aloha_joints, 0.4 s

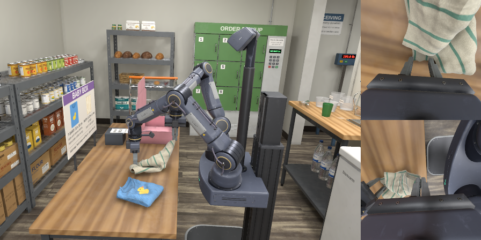R joints -3 20 44 114 -29 70 -30, 316 -48 137, 0 0 -100, -100 -3 0, 3. L joints -29 51 -8 80 -14 58 41, 517 16 21, -1 0 -100, -17 99 0, 40. Torso joints 417. Base. Camera 251 1308 666, 3 -95 -30, -100 -4 4
[-0.498, 0.892, -0.136, 1.394, -0.249, 1.020, 0.723, 0.36, -0.057, 0.343, 0.760, 1.991, -0.505, 1.218, -0.527, 0.03, 0.417, 0.000, 0.000, 0.000]

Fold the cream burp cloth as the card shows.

[-0.494, 0.899, -0.138, 1.402, -0.250, 1.002, 0.724, 0.36, -0.057, 0.343, 0.760, 1.991, -0.505, 1.218, -0.527, 0.05, 0.417, 0.000, 0.000, 0.000]
